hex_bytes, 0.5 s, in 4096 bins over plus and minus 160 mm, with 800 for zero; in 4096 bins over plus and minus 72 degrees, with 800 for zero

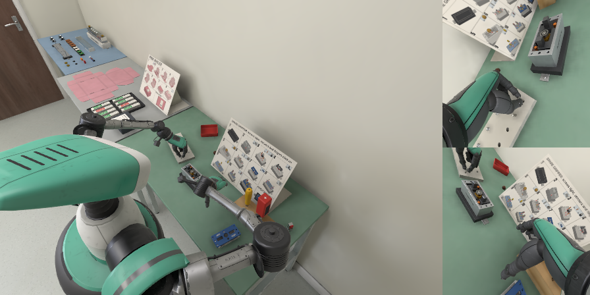R -47 902 631, 0 100 0, 37 0 93, 96, tips 15 -12 123, 21 106 124, 4 106 125, -13 107 122, -28 104 102. L -236 993 957, -1 100 1, -100 -1 7, 0, tips 15 -40 125, 17 -56 126, 6 -44 69, -10 -40 61, -21 -40 55. Base. Camera 1036, -1 70 72, 100 1 0

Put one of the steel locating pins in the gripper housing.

800800800800800800000800800800800800800800800800800800800800800800AFF67A55280D80370AFFF7FF80D80E800800800800800800800800800800800800800800800
